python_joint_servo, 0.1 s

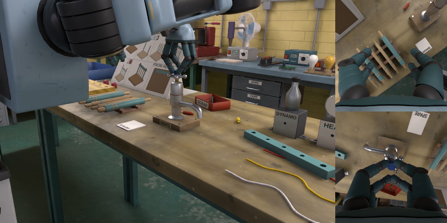R joints 104 22 -93 91 -76 93 147, 457 -37 1037, -1 0 -100, -21 98 0, 8, tips 19 -11 130, 19 13 131, -19 5 128, -19 -5 127. L joints 94 79 -77 135 95 -78 109, 400 209 1050, 32 -25 -91, -62 -79 0, 81, tips 18 48 131, 19 -48 131, -19 -48 131, -19 48 131. Torso joints 685. Base. Camera -170 -652 1174, 65 69 -30, 73 -68 1
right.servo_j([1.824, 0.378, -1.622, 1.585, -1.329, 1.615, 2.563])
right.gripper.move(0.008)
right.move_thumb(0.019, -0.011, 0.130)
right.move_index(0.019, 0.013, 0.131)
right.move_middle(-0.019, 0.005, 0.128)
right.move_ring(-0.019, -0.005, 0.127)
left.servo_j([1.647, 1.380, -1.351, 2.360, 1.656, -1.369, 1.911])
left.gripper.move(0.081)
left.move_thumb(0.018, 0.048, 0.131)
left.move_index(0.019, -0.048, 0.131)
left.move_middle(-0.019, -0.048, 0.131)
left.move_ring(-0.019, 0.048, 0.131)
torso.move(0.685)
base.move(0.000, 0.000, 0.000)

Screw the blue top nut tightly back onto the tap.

right.servo_j([1.821, 0.375, -1.623, 1.576, -1.331, 1.615, 2.557])
right.gripper.move(0.000)
right.move_thumb(0.019, 0.002, 0.124)
right.move_index(0.019, -0.011, 0.119)
right.move_middle(-0.019, -0.008, 0.120)
right.move_ring(-0.019, 0.008, 0.119)
left.servo_j([1.645, 1.376, -1.353, 2.351, 1.654, -1.368, 1.907])
left.move_thumb(0.018, 0.049, 0.131)
left.move_index(0.019, -0.049, 0.131)
left.move_middle(-0.019, -0.049, 0.131)
